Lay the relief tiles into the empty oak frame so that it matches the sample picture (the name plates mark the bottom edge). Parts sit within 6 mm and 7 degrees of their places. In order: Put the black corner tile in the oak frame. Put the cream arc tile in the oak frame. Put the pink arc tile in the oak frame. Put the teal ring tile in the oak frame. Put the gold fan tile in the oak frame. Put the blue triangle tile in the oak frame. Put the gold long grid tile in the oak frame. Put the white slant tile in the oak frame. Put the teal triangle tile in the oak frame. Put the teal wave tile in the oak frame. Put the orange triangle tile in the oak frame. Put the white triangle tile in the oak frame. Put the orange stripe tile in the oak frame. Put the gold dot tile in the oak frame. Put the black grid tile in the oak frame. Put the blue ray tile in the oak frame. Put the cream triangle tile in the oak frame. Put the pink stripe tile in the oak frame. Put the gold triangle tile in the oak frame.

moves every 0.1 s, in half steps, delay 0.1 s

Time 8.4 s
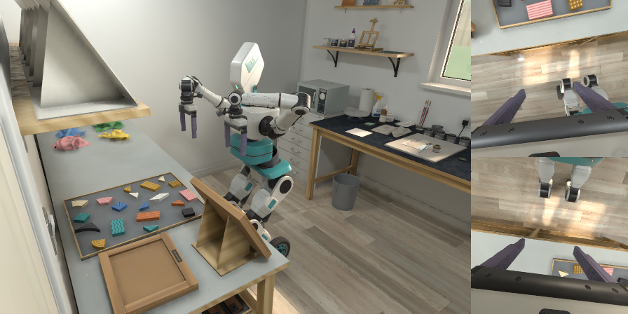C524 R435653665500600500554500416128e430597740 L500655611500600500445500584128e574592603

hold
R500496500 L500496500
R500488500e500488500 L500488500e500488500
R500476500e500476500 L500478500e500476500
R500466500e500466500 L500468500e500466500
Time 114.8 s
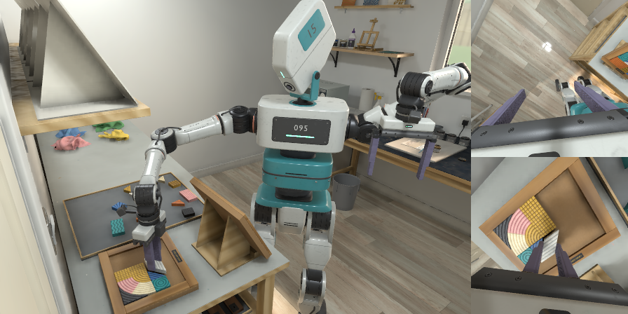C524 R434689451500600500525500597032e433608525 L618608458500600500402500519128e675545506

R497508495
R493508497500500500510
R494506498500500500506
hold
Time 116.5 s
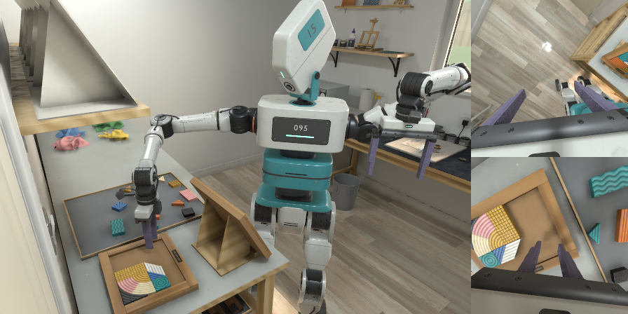C524 R424688481500600500503500600044e426601554 L618608458500600500402500519128e675545506

R473502604501478498500
R479504583500482500500
R484508559502488501500
R490510538503492500500
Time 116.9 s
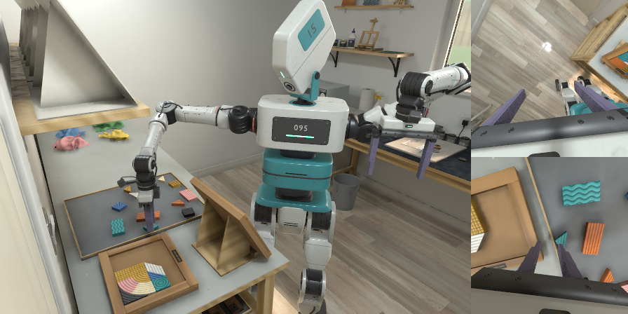C524 R418689504500600499486501599044e429593573 L618608458500600500402500519128e676545506

R493512518
R497512507
hold
R500504500
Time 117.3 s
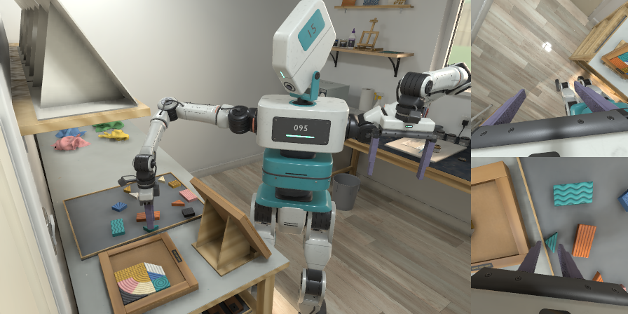C524 R416691509500600500482500598044e429591576 L618608458500600500402500519128e676545506

R500502500
hold
hold
R494504501
R492510501
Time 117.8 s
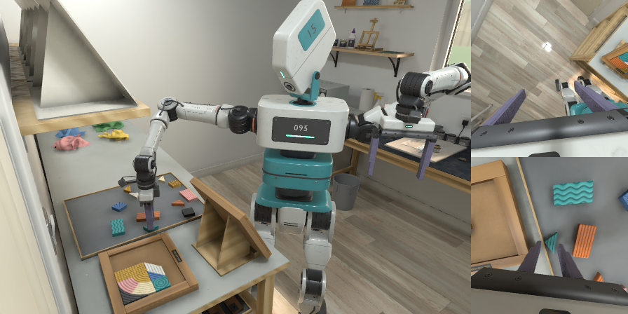C524 R416692509500600501482499598044e429592576 L618608458500600500402500519128e675545506

R494516501
R498518499
R498516499
R500510500
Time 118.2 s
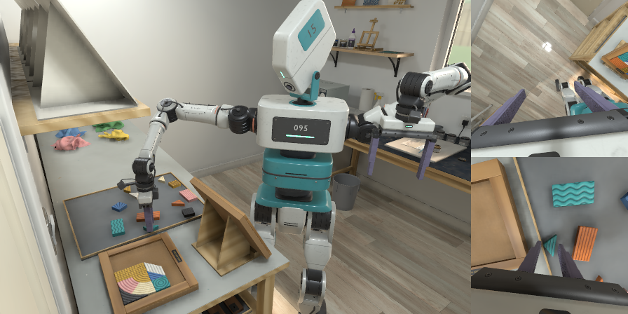C524 R415695510500600501482499598044e429592574 L618608458500600500402500519128e675545506

R500506500
hold
R500500500
R500500500500500500477
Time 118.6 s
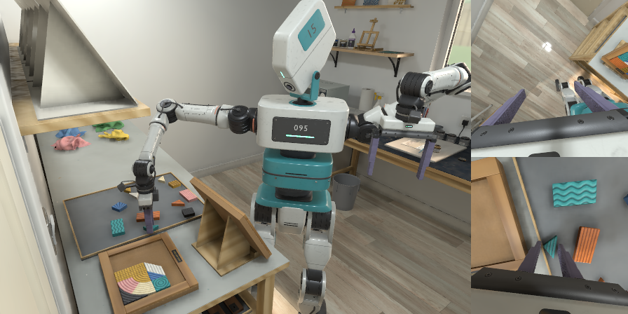C524 R415696510500600501482499598044e429593574 L618608458500600500402500519128e675545506

hold
hold
hold
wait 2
R500476500
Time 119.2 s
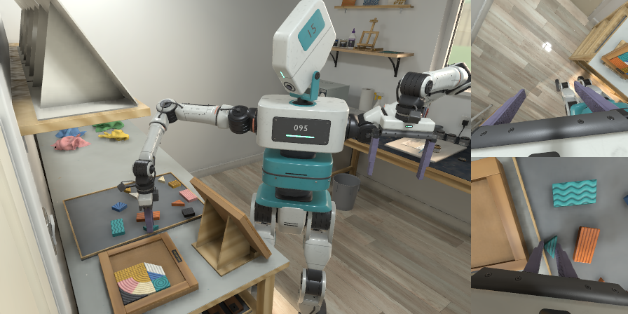C524 R415696510500600501482499598031e429593574 L618608458500600500402500519128e675545506

R501454498500496500500e505494522
R503448490500484500500e505500517
R506458479500468500500
R511478468500448500500
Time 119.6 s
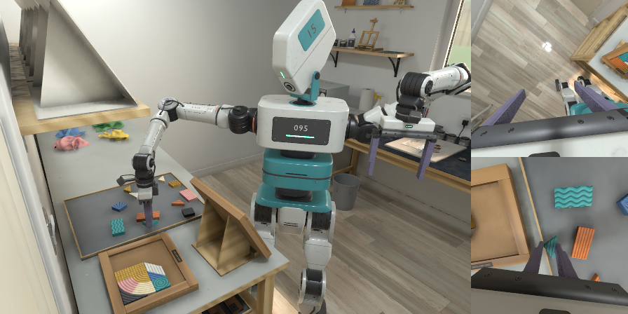C524 R415688509500600500477500597031e429592576 L618608458500600500402500519128e675545506

R515494456500432500500
R516500451500426500500
R516500451500426500500
R518500453500424500500
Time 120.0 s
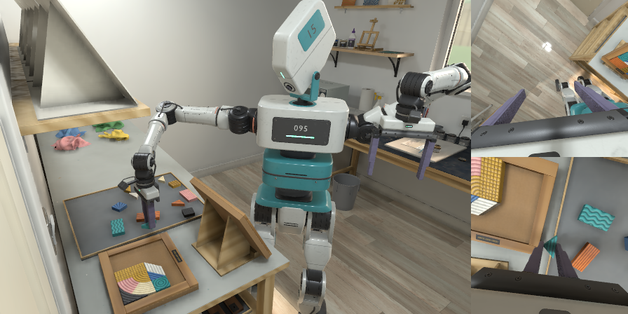C524 R419686498500600500429500570031e427596568 L618608458500600500402500519128e675545506

R518500453500424500500
R516500451500424500500
R516500451498424499500
R516500451498424499500
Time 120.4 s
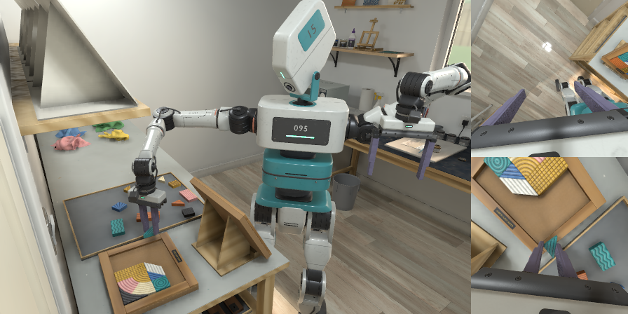C524 R422686489500600501404500526031e426599561 L618608458500600500402500519128e675545506

R516500451499424502500e499512453
R516500451499424502500e500508452
R516500451500422500500
R518500453500422500500
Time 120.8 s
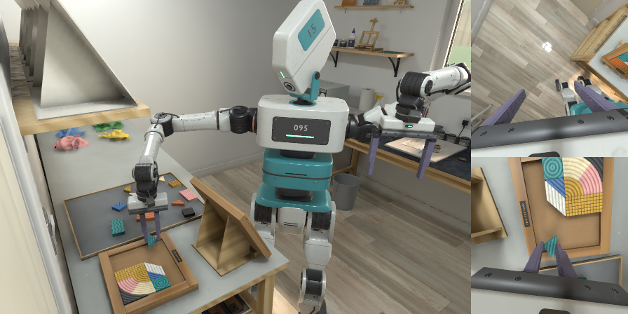C524 R426686478500600500405500468031e426601551 L618608458500600500402500519128e675545506

R516500451499424502500
R515500453499428502500
R515500458500432500500
R513500464500442500500
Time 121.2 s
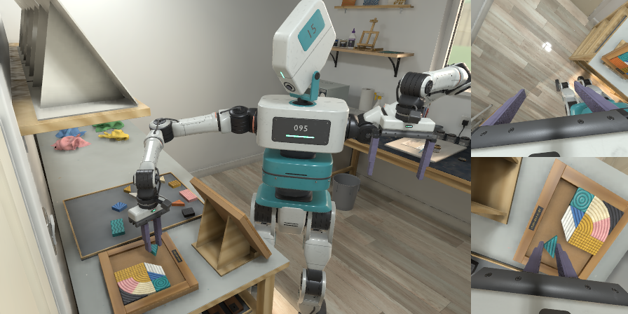C524 R429686468500600500439500421031e428604541 L618608458500600500402500519128e675545506

R508502471500456500500
R506506479500470500500
R504506488500480500500
R501506496500490500500
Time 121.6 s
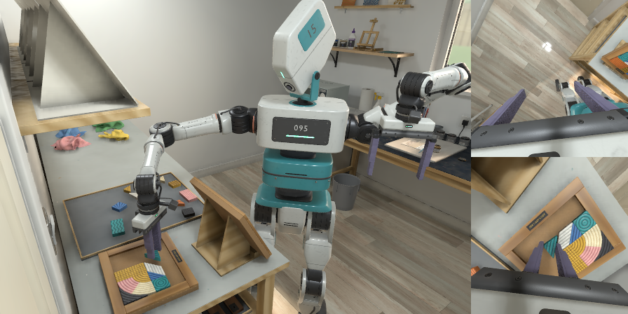C524 R432686461500600500470500405031e429606535 L618608458500600500402500519128e675545506

R501506498
hold
R500502500
R500502500500498500500
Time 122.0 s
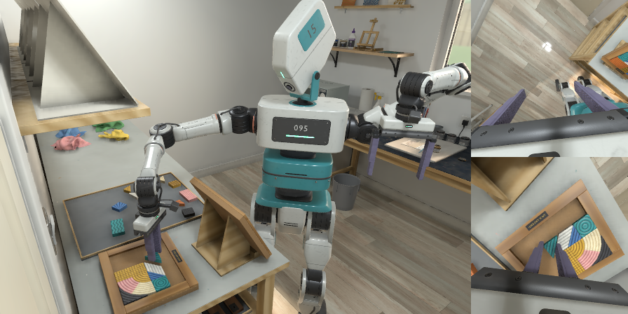C524 R432687460500600501474501403031e430606534 L618608458500600500402500519128e675545506

hold
hold
hold
R500506500
R501512498497502500500
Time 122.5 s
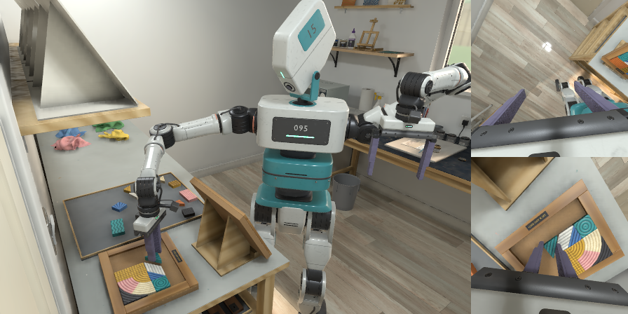C524 R432688460500600501475501403031e430606534 L618608458500600500402500519128e675545506

R500512497
R497510497
R495510496
R494508495500500500510
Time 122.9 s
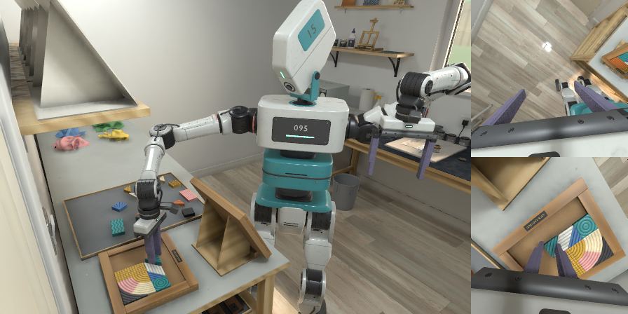C524 R432690460500600499474499403031e430607534 L618608458500600500402500519128e675545506

R497504497500500500506
R500502500
hold
hold
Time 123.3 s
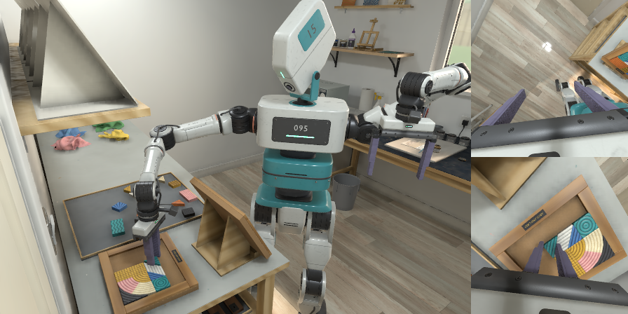C524 R431691459500600500474500403037e430608533 L618608458500600500402500519128e675545506

hold
hold
hold
R483488517500508500522
R462478538500520500500
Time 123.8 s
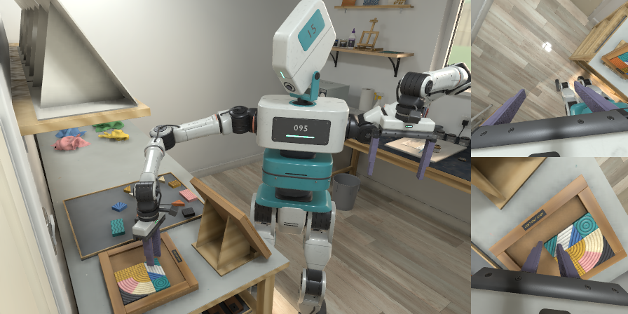C524 R431691459500600499474499403037e430608533 L618608458500600500402500519128e675545506

R440484562500530500500
R425496581501538498500
R420500587501542498500
R416502589500542500500
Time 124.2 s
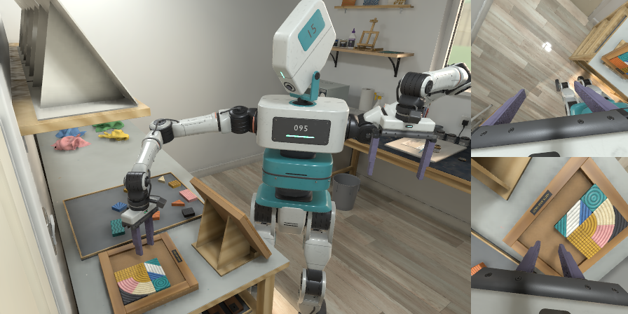C524 R419688472500600500454500411058e427604545 L618608458500600500402500519128e675545506

R416500589500542500500
R416500589500542500500
R417500587500542500500
R417500587502542501500
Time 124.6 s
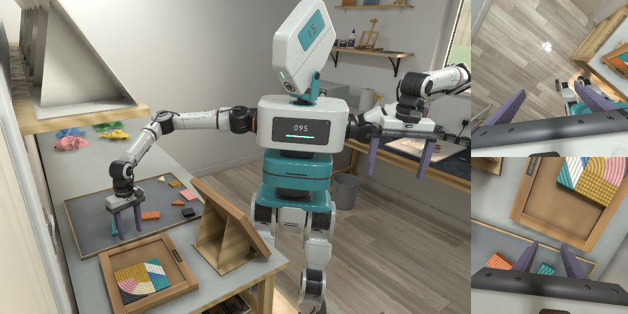C524 R400688492500600499428500431059e426600559 L618608458500600500402500519128e675545506

R429502576502536501500
R443504562500528500500
R459508541500520500500
R473510527502514501500
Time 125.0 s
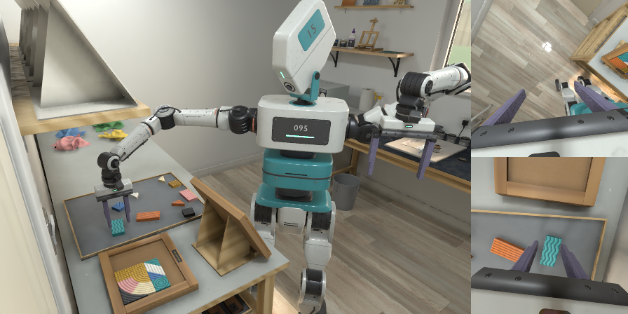C524 R384689509500600499412500453059e427597566 L618608458500600500402500519128e676545506

R487512513
R495512506500502500500
R499508502
hold
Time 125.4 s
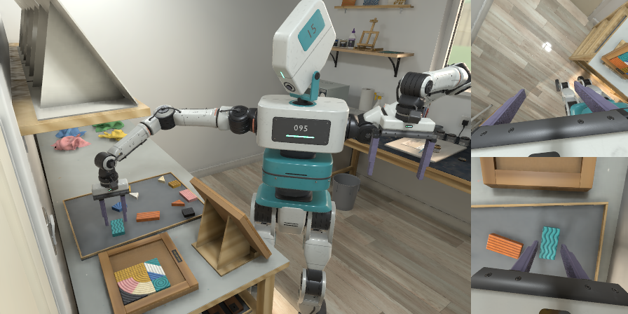C524 R380691513500600500409500459059e427597565 L618608458500600500402500519128e676545506

hold
R502514501
R502526501
R500524500
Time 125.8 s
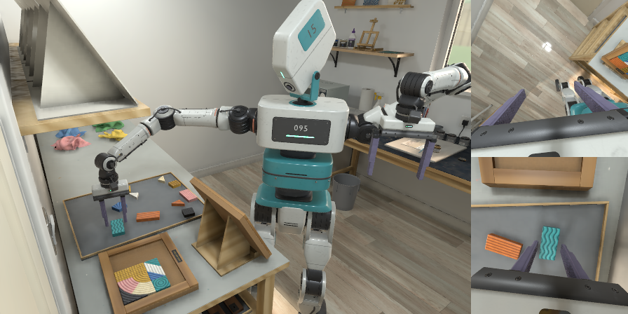C524 R381694513500600500409500459059e427598564 L618608458500600500402500519128e675545506

R500514500
hold
hold
R500500500502502501477
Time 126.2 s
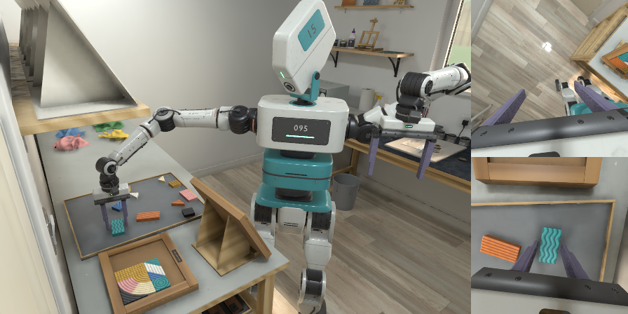C524 R381696513500600500409500459059e427599564 L618608458500600500402500519128e675545506

hold
R501500498500500500500
hold
hold
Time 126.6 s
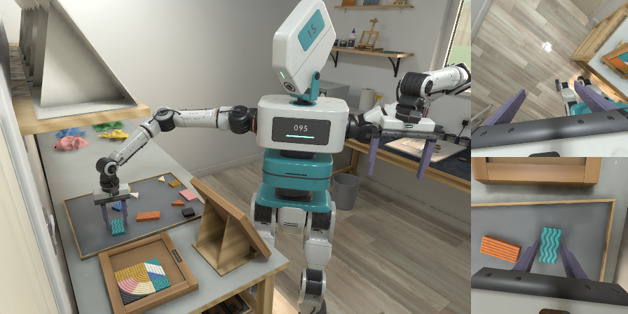C524 R381696513500600500408500460047e427599564 L618608458500600500402500519128e675545506

hold
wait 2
R499476502
R500454500500502500500
R505450491500516500500
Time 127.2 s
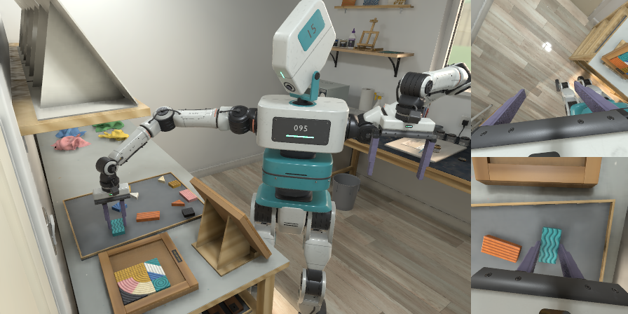C524 R381695513500600500408500460046e427598565 L618608458500600500402500519128e675545506

R509458479500532500500
R512476466500552500500
R515494458500568500500
R516500454500574500500
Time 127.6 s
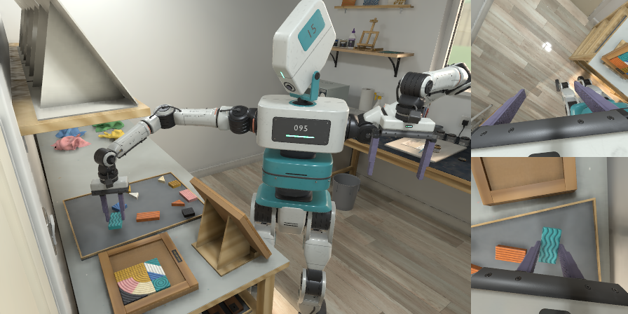C524 R382686509500600500401500483046e427597565 L618608458500600500402500519128e675545506

R518500453498576499500
R518500453498578499500
R518500453500578500500e495506468
R518500453500576500500
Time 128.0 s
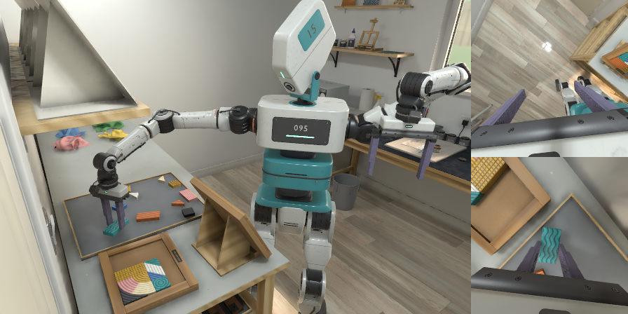C524 R387686497500600500412500547046e426600557 L618608458500600500402500519128e675545506

R518498453499576502500
R518502455500578500500
R518500453500578500500
R518500453500578500500
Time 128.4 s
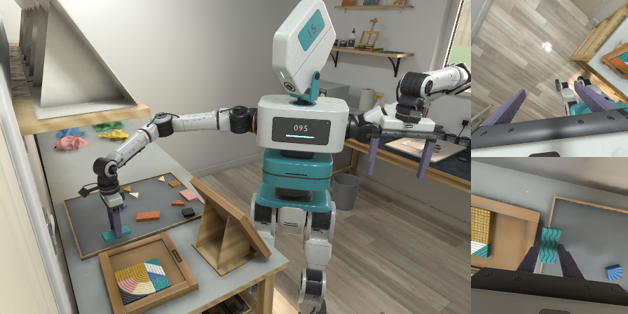C524 R390686488500600500447500585046e426601551 L618608458500600500402500519128e675545506

R518500453500578500500
R518500453500576500500
R518500453500576500500
R516500454500578500500
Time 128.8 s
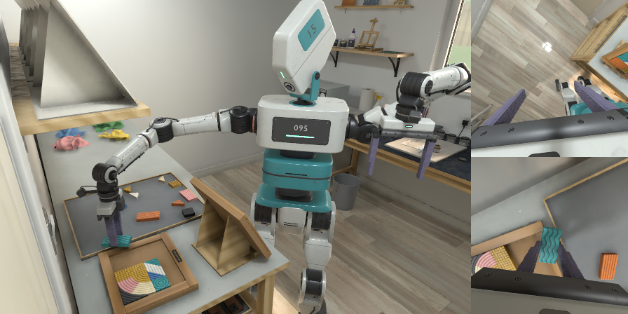C524 R394686477500600500504500600046e427604543 L618608458500600500402500519128e675545506

R516498454499578502500
R518498455499574502500
R517500457500568500500e511500458
R513502464500558500500
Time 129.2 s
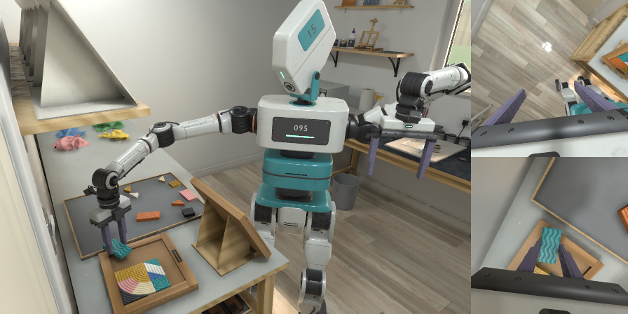C524 R398686467500600500559500581046e429606534 L618608458500600500402500519128e675545506

R510502472500546500500
R507506482500532500500
R504506488500520500500
R502506494
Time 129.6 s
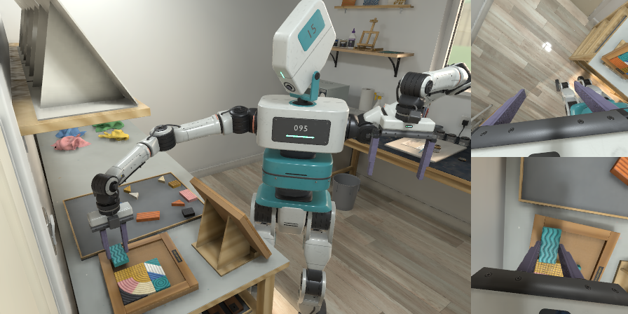C524 R400686460500600500584500555046e432606527 L618608458500600500402500519128e675545506

R501506498500502500500
hold
R500502500
hold
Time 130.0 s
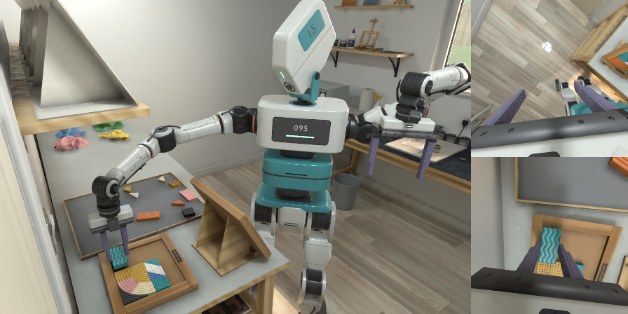C524 R400688460500600500586500551046e432607526 L618608458500600500402500519128e675545506

R500500500500502500500
hold
hold
R500506500
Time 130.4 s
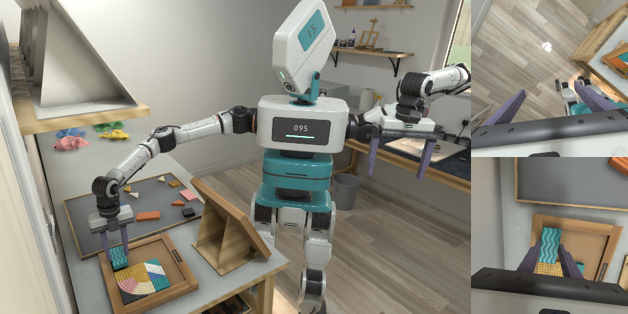C524 R400688460500600500586500550046e432607526 L618608458500600500402500519128e675545506

R501514498498500499500
R504514495
R504510495
R499512494
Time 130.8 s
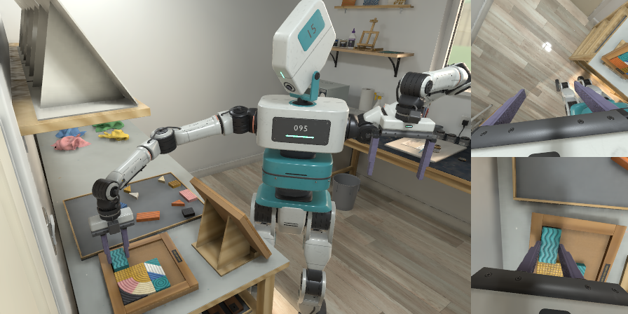C524 R401690459500600500586500550046e432608526 L618608458500600500402500519128e675545506

R494516495500500500510
R495512496500500500506
hold
hold
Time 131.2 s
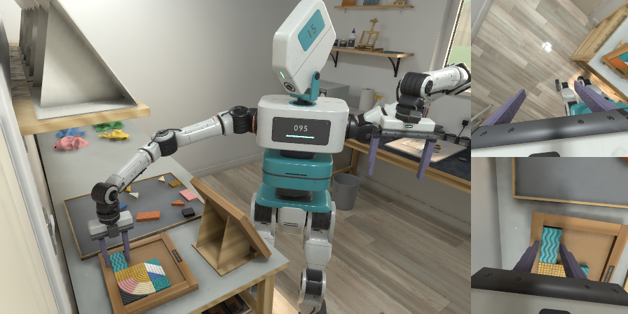C524 R400693458500600500586500550056e434609524 L618608458500600500402500519128e675545506

hold
hold
hold
hold
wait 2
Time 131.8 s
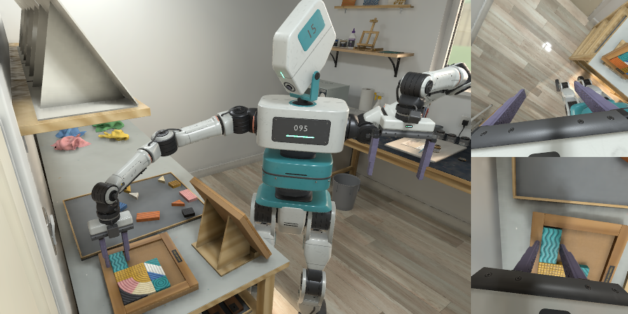C524 R400693458500600500586500550052e434609524 L618608458500600500402500519128e675545506

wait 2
R500480500
R502462504500498500492
R508470522500494500500
R515488545500488500500
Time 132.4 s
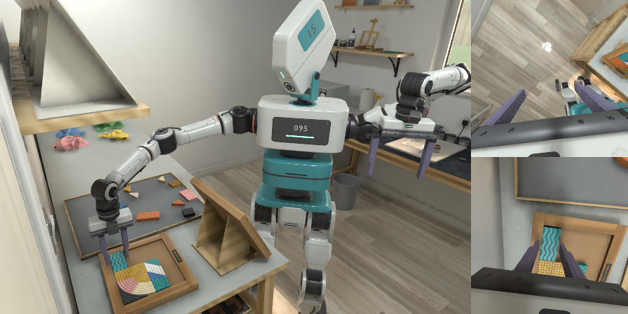C524 R400689459500600500586500551052e433607525 L618608458500600500402500519128e675545506

R525492574500478500500
R533486596501472498500
R537482607501470498500
R539484608501468498500
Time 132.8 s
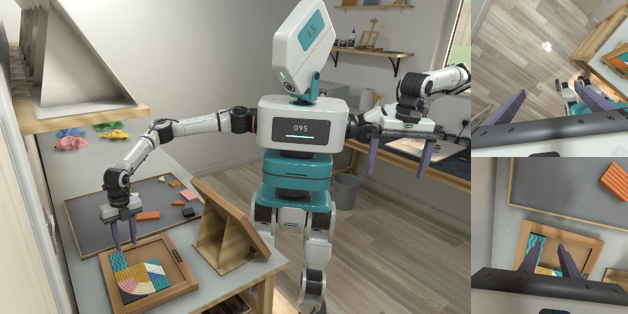C524 R406685477499600500576501565044e426601551 L618608458500600500402500519128e675545506

R539488608501468498500
R538490610500468497500
R538494610501468496500
R538498610503468497500e529462595
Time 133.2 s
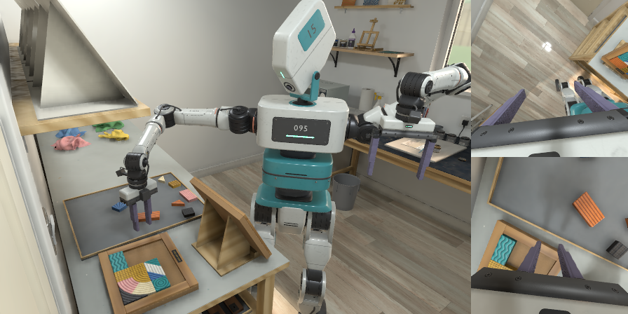C524 R414683498499600499560502580044e428595570 L618608458500600500402500519128e675545506

R538504610501470498500e537466594
R539506608501470498500
R539510608501468498500
R537512607501468498500
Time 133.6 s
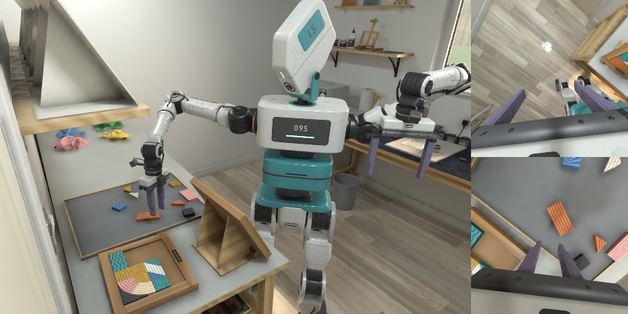C524 R422683522499600499539501592044e436586591 L618608458500600500402500519128e675545506

R536514608501470498500e560464569
R536518606501470498500e563468566
R533518590500474500500e555472547
R526516572501478498500e545476536
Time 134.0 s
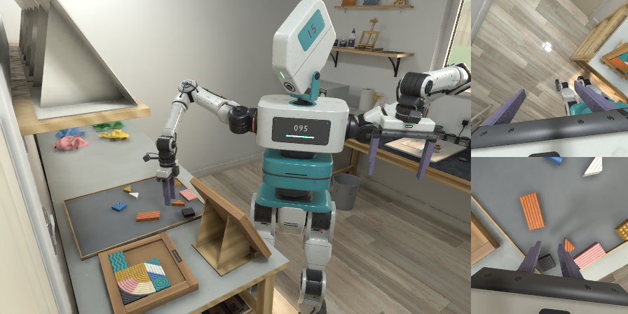C524 R430686546500600499516501599044e449577606 L618608458500600500402500519128e675545506

R518516551501484498500
R511518532500492500500
R505516517500496500500
R502512507
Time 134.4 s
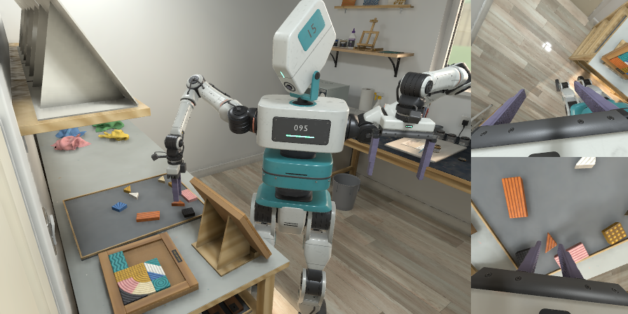C524 R435690558500600499503501600044e456574612 L618608458500600500402500519128e675545506

R500508503
hold
hold
hold
R498514499
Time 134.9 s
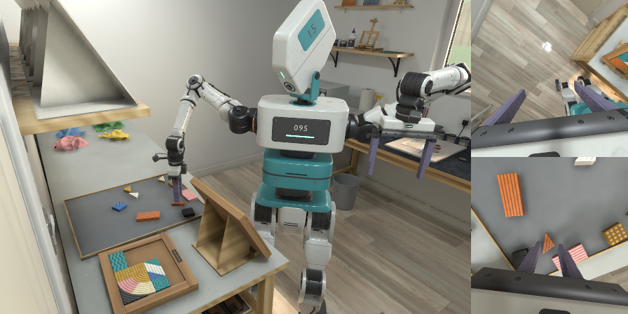C524 R435692559500600499503501600044e456574612 L618608458500600500402500519128e675545506

R498526499503500500500
R500522500
R500512500
hold
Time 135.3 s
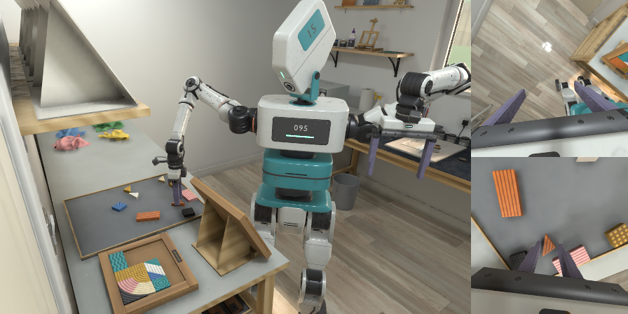C524 R435696559500600501503499600044e453576610 L618608458500600500402500519128e675545506

R500502500
R500500500500500500477
hold
R500500500
hold
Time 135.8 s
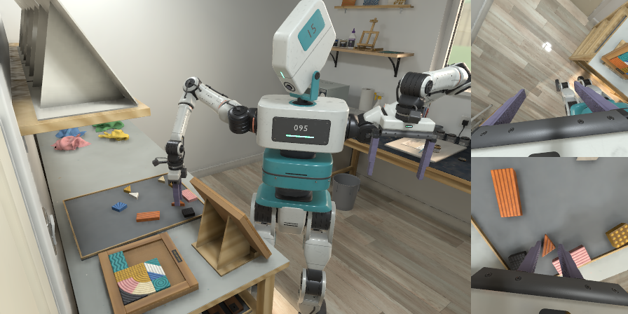C524 R435696559500600500503500600038e453576609 L618608458500600500402500519128e675545506

hold
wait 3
R500476500
R500454497500496500500
R497452482500484500500
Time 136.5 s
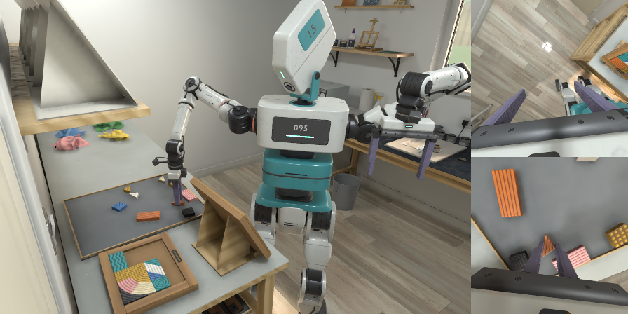C524 R435694559500600500503500600031e454575610 L618608458500600500402500519128e675545506

R492460463500470500500e493498492
R486478438500450500500e468514477
R481494418500434500500e445526456
R480500410500428500500e439532446
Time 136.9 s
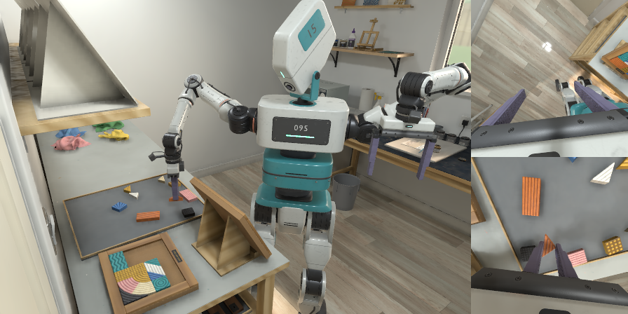C524 R433686551500600500479500598031e452574608 L618608458500600500402500519128e675545506

R481500408500426500500
R480500410497426500500
R480500410498426499500
R480500410500426500500
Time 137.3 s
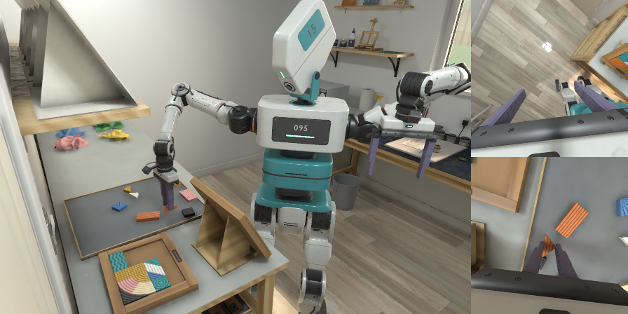C524 R429686531500600500430500571031e439581595 L618608458500600500402500519128e675545506

R480500410499426502500
R480500410499426502500
R480500410499426502500
R480500410499426502500
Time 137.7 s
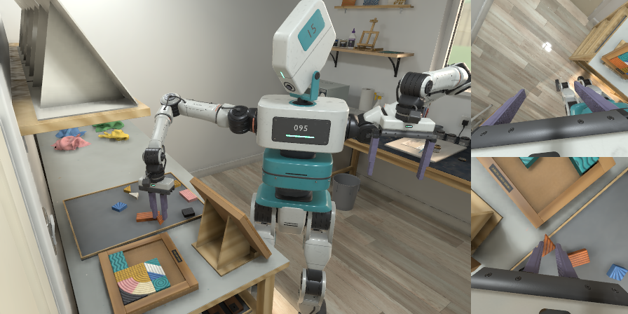C524 R424686508500600501401500514031e429592575 L618608458500600500402500519128e676545506

R480500410499426502500
R481500408500426500500
R481500408500426500500
R480500410499426502500
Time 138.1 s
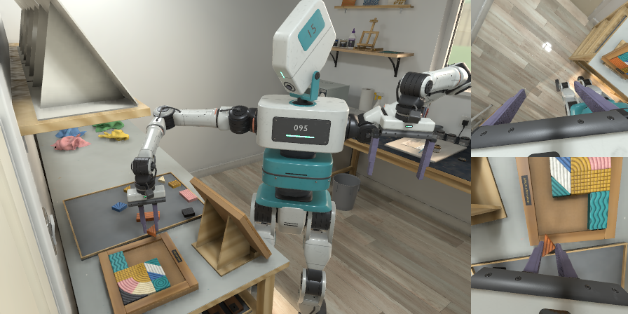C524 R420686490501600501406501465031e426598562 L618608458500600500402500519128e676545506

R479500411499426502500e504520418
R480500413497428500500
R482498417497432500500
R485502432499444502500
